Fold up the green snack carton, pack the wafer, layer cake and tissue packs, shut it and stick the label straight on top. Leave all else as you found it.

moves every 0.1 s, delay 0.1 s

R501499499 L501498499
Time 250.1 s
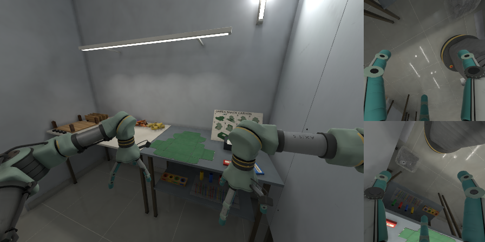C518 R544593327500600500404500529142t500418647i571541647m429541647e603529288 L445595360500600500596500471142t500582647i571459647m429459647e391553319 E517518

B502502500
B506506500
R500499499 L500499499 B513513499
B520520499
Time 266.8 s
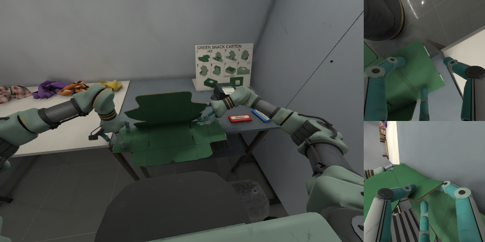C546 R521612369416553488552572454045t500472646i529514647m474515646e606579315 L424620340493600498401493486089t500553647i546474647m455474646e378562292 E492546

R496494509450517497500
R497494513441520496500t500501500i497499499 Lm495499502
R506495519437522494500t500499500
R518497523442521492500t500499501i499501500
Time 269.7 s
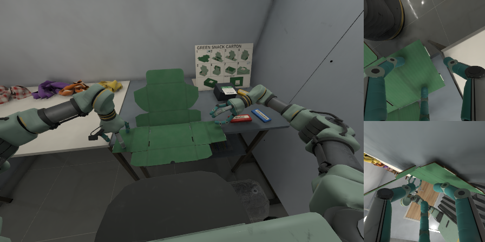C546 R543609364412544481520500402044t500470647i526515646m474515646e616575308 L424620340493600498401493486090t500553647i546473647m454474647e378562292 E492546

R511498431515511501500
R511498426517512501500 Lm492496501
R506500423518512501500
R498502422518512500500
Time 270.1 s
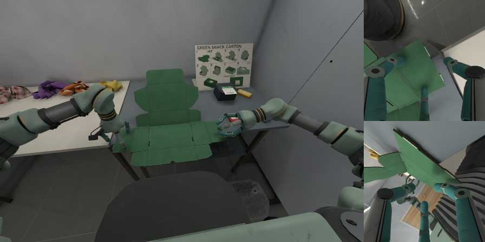C546 R547609343410544501508517402044t500470647i526515646m474515646e634569283 L424620340493600498401493486090t500553647i546473647m454474647e378562292 E492546

R487511429516511500500
R477523440514510500500
R465531458510507500500
R453534476e492526516 Lm493496501
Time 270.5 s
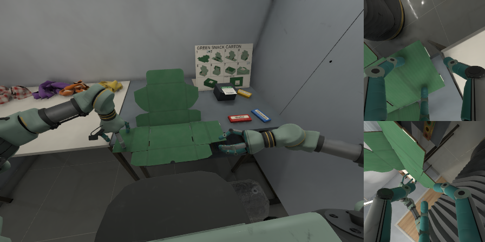C546 R542615324412543518497532405044t500470647i526515646m474515646e641562270 L424620341493600498401493486090t500553647i546473647m454474647e378562293 E492546

R449525488
R452514494
R460505496
R471498498493502502500e487502530
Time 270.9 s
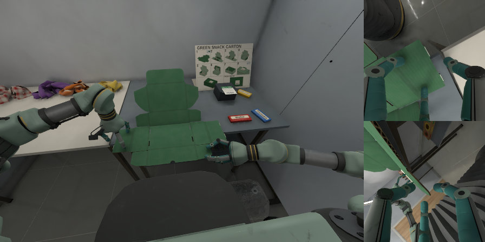C546 R528622321412543520496535406044t500470647i526515646m474515646e637570278 L424620341493600498401493486090t500553647i546473647m454474647e378562292 E492546

R481493502482504504500
R491490507469508505500
R498490510459510505500
R501490511455511504500
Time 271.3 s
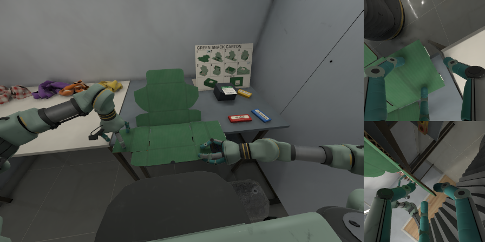C546 R523620322411543515489510401044t500470647i526515646m474515646e634569284 L424620341493600498401493486090t500553647i546473647m454474647e378562292 E492546

R501489511454509502500 Lm492495500
R500488511454508501500
R500488512455507500500
R501488514449510500500
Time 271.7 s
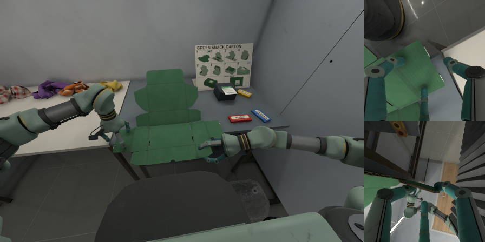C546 R524617325411545501480462410046t500471647i531515647m474515646e632568289 L424620340493600498401493486090t500553647i546473647m454473646e378562292 E492546

R502488517441514499500i494500499 Lm492496501
R503488519434521496500t500498500i491500499 L499506499497500501500i500501500
R504489521432528492500t500496500i489500498
R504491520433532488500t500495501i487499498e491481519
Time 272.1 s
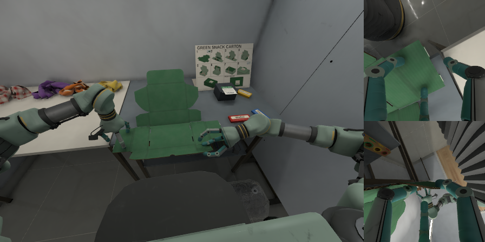C546 R525614330411544489465418455046t500473645i534514648m474515646e629567295 L424620340493600498401493486090t500553647i546474647m454473646e378562292 E492546

R503493520434533485500i486500497
R501496519434533484500t500494502i486500497 Lm492496502
R499499518433533484500i486501497
R498502517435533483500i486501497
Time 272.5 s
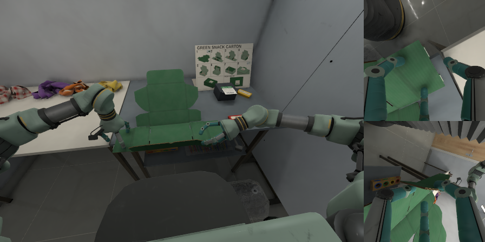C546 R525612336414549486449420531045t500472646i530513647m474515646e626561301 L424620340493600498401493486090t500553647i546474647m454473647e378562292 E492546

R497504516438531482500t500494501i485502496
R498504512451523484500
R498503507469514489500
R499501501498501498500t500493502i487500497
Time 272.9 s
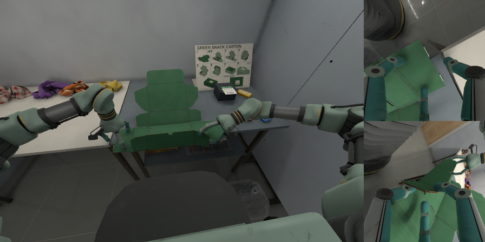C546 R525613341418554480454460580044t500472646i527516647m474515646e621557307 L424619340493600498401493486090t500553647i546474647m454473647e378562292 E492546

R500498495527487508500 Lm492497501
R501497492545479513500i487499496 L500507498
R500496491548477513500i488497497
R500496493545480511500i490497497
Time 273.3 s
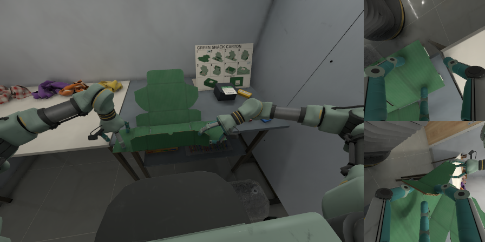C546 R525612339416552484449434555045t500468647i522518646m474515646e624559304 L424619340493600498401493486090t500553647i546474647m454473647e378562292 E492546

R499495494540482509500t500497501 Lm492497500
R499495492545481509500i494497498
R498494489553478511500t500500501i496498498 L499507499
R498493486562476512500t500501500i498498499
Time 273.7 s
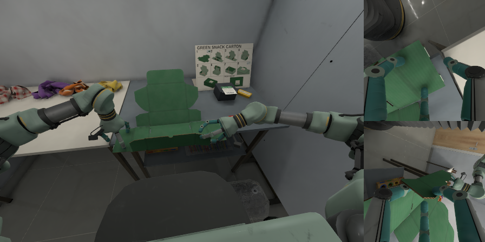C546 R525611337414549491450414507043t500465648i518516645m474515646e627562299 L424620340493600498401493486090t500553647i546474647m454474646e378562292 E492546

R497492484567474511500t500502500i500499500
R505493484561477509500t500503499i502499500 Lm493496501
R517495486548481505500t500503499i504499501
R533498491531487502500i506500501
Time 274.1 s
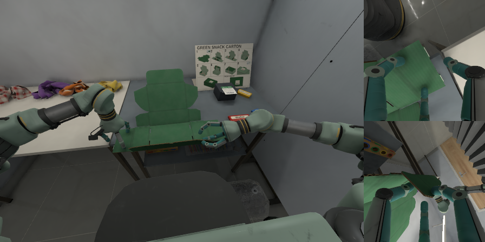C546 R526609333410543499466427441041t500468647i520514645m474515646e632566291 L424620340493600498401493486091t500553647i546474647m453473646e378562292 E492546

R545499496i506501501
R542500499i504501501 Lm494497501
R528499500t500501500
R513499500
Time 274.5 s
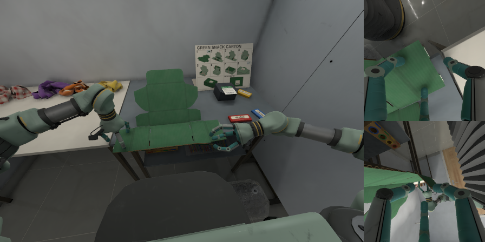C546 R538609332410543499470436429044t500469647i525515646m474515646e636564282 L424620340493600498401493486091t500553647i546474647m453474646e378562292 E492546

Lm494496502
R500499500500500500500i501500500
hold
Rt500499499 Li499500500m495497501
R503495503492502500500t500491500i508505500m492504500 L505500499497500501500t500492499i492504500m507504500
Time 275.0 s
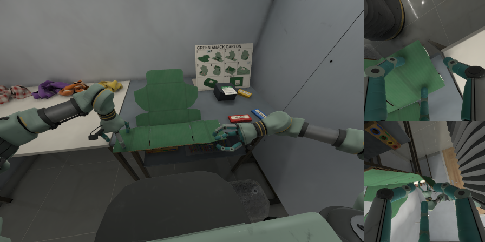C546 R539609332410543499470436429044t500470647i526515646m474515646e636563282 L424620340493600498401493486090t500553647i546474647m454474647e378562292 E492546

R509489509480505500500t500483500i515509500m485509500 L515489501497500500500t500489499i489506500m510506500
R512485519465509499500t500479500i518511500m482511500e493495517 L535484504499500498500t500488500i490506500
R512485528452512499500m487508500 L556484508501500496500t500488500i490506500m511505500
R507490536444515499500 L574490511503500494500t500488500i490506500m511506500
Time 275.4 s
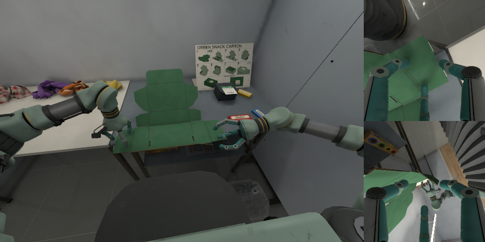C546 R543606336410542494465419453084t500449647i543525647m457525647e635562284 L433616341495600497401494486065t500539647i535480647m464479647e383561296 E492546

R501497543441516499500t500498500 L583496512503500494500t500495500i491505500m510506500
R495502547440516498500 L586500512t500495500i495502500m505503500
R492506549439516498500i501500500 L586501511t500499500i499501500
R491506549439516498500 L578504509t500492498i493504497m508504497
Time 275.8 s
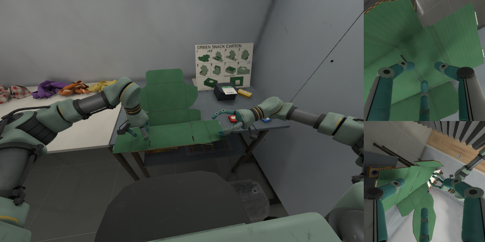C546 R542606350408536483461409516089t500447647i545527646m455527647e626565298 L458616345499600500401499486047t500531647i527484647m472484647e399564308 E492546

R491507548440516499500 L565507507t500499500i499501500m502501500
R492506544445515499500 L545512504t500495499i493504498m507504498
R492505537453513499500 L525516502t500502501i502499501m498499501
R492506533466508499500 L510515500
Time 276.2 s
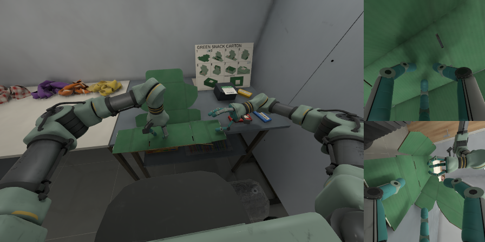C546 R540608364406525479467438571089t500447647i545526646m455527647e613569312 L475619347499600500401499486037t500527646i522487645m477487645e414567314 E492546

R491509532480501499500 L502511499
R482510528491497499500 Lm497498501
R469510520497495499500 Li503498501m497497501
R460507509500496500500 Lt500502501m496497502
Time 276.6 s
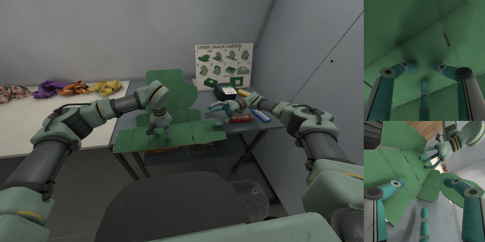C546 R536611374406522475467452581089t500447647i546526646m455527647e598573323 L476620348499600500401499486039t500529646i524487645m476487645e415567315 E492546

R459503498 Li504497502
R469495485 Lm495496502
R482483469e532486485 Li505496502
R491476461e543481478 Lt500503502m494495503
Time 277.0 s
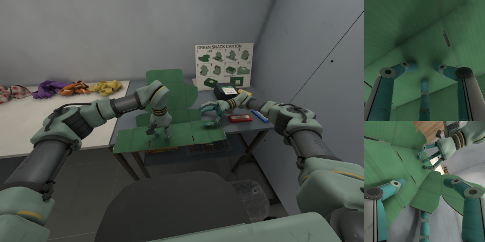C546 R525611371406522472465451580090t500447647i545526646m454527647e597573323 L477620348499600500401499485039t500529646i524487645m476487645e415567315 E492546

R492476461 Li506495503
R488481466 Lm494494503
R482486472 Lm494494502
R477488478m502498500 Lt500503501m494494502
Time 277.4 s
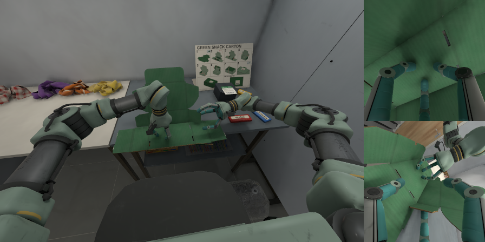C546 R522605360406522473465451580091t500447647i546526646m452527647e608568317 L476620348499600500401499486041t500529647i525486646m475486646e415568315 E492546

R474491484 Li506495502m493494502
R471493491m503498500
R469496497m504499500
R468499502 Li507494503
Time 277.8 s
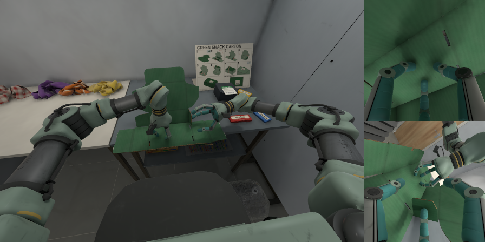C546 R514603357406522473465451580090t500447647i546526646m453526646e608568317 L476620348500600500401500485042t500529647i525486646m475485646e415568315 E492546

R471501505
R477503506 Lm493495502
R486502504 Lt500504501
R500499501 Li508494503
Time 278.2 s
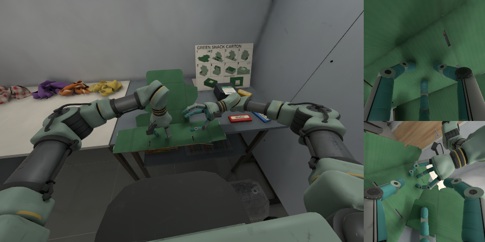C546 R507604358406522473465451580088t500447647i546526646m456526646e603569321 L477620348500600500401500485043t500529647i525486646m474485646e415568315 E492546

R517494496m499501500
R532493497 Li508493503m493495503
R543497502
R545503502500501500500m498501501
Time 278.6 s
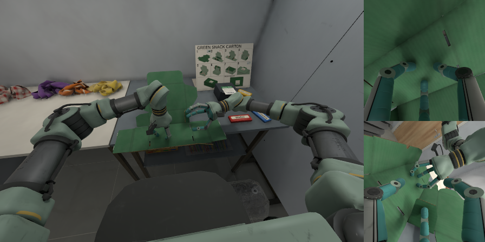C546 R514602358406522473465451580089t500447647i546526646m456526646e607568318 L477620348500600500401500486043t500530647i525486646m474485646e415568315 E492546

R544511494500502500500 Li509493503
R544516482500504500500m499500500
R546521471500505500500
R543519461500511500500 Li509492502
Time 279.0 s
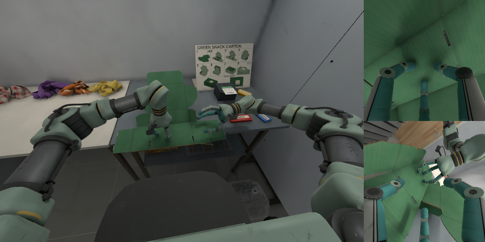C546 R528607355405522476468451581090t500447647i546526646m454527647e615568311 L477620348500600500401500486043t500530647i525486646m474485647e415568315 E492546

R534514451500520500500 Li509492502
R514507451500524499500 Li509492502
R491501462500521499500 Li508493503
R477499484499515500500
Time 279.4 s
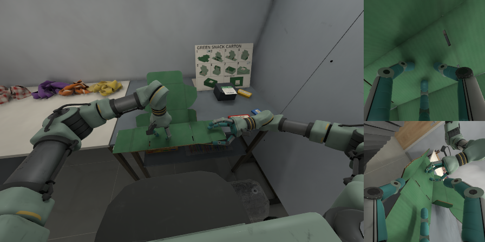C546 R535611342403523497486451586090t500447647i546526646m454526647e630567292 L476620349500600501401500486045t500530647i527484646m474485647e414568316 E492546

R476499510499509500500
R481499531 Li507494503
R486499543
R482499541500495500500 Lm492495502
